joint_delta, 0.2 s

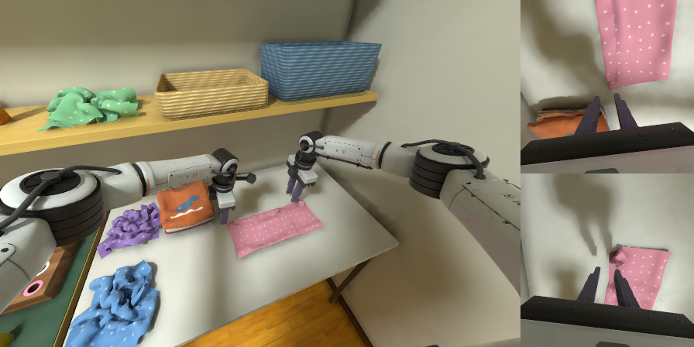R joints 82 32 -99 59 -86 68 108, 607 -247 847, 8 10 -99, -98 -15 -9, 33. L joints 86 -1 -110 53 -90 76 -26, 563 38 843, 7 15 -99, -99 -14 -10, 34. Torso joints 398. Base. Head -12 40. Camera 153 -18 1377, 75 -16 -64, -21 -98 0

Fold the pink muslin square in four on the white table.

R511517500535494501511500 L515515501546496500539500 B500500500
